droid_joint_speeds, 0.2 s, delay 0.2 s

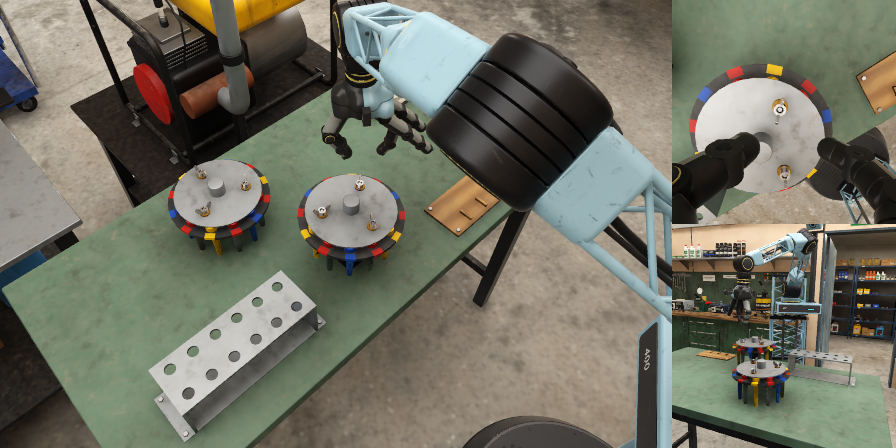R joints -7 53 -55 88 44 64 96, 712 -342 273, -3 -2 -100, -89 -45 4, 49, tips 0 -33 175, 30 125 157, 0 39 178, -30 124 157. Torso joints 649. Base. Camera 499 382 1036, 21 -56 -80, -94 -35 0

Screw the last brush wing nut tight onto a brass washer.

[-0.14, -0.23, -0.07, 0.00, -0.09, 0.13, 0.13, 0.41, 0.000, -0.019, 0.001, 0.000, 0.000, 0.000, 0.000, 0.018, 0.000, 0.000, 0.000, 0.000, 0.000, 0.000, 0.000, 0.00]
